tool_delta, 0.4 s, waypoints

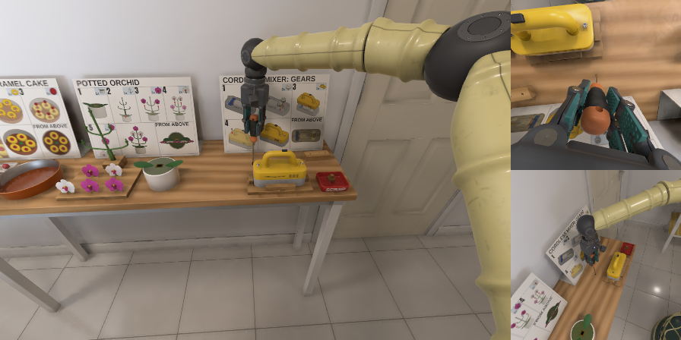R -5 357 711, -3 100 1, -94 -3 33, 31. Camera 516, 0 61 79, 100 0 0

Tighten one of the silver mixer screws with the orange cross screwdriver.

R512498504502501500491
